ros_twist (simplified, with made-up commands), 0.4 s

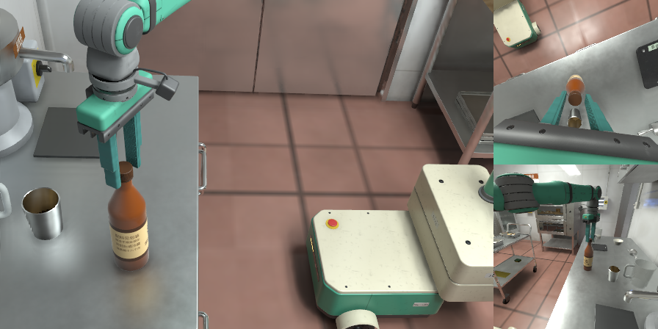R 681 477 248, 0 0 -100, 50 87 0, 46. Camera 572 1149 911, -10 -72 -69, -99 6 8

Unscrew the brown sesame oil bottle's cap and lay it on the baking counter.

twist: {linear: {x: 0.000, y: 0.000, z: 0.000}, angular: {x: 0.00, y: 0.00, z: 0.00}}
gripper: {position: 0.000}
